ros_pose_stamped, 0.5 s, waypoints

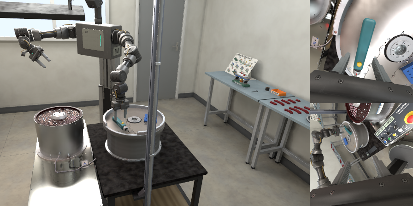R 541 -118 1248, -14 76 -64, 11 -63 -77, 60. L 572 529 979, 0 0 -100, -84 54 0, 60. Base. Camera 1816 1269 1711, -85 -34 -39, -39 92 6
right_pose: {position: {x: 0.5410, y: -0.1183, z: 1.2478}, orientation: {x: -0.902, y: -0.080, z: 0.038, w: 0.422}}
right_gripper: {position: 0.0599}
left_pose: {position: {x: 0.5721, y: 0.5294, z: 0.9791}, orientation: {x: 0.480, y: -0.877, z: -0.002, w: 0.000}}
left_gripper: {position: 0.0598}
base: {forward: 0.0000, left: 0.0000, turn_left: 0.000}

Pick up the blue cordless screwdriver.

right_pose: {position: {x: 0.5409, y: -0.1185, z: 1.2479}, orientation: {x: -0.902, y: -0.080, z: 0.038, w: 0.422}}
left_pose: {position: {x: 0.5718, y: 0.5276, z: 0.9321}, orientation: {x: 0.481, y: -0.877, z: 0.000, w: 0.001}}
left_gripper: {position: 0.0198}
base: {forward: 0.0001, left: 0.0000, turn_left: 0.001}
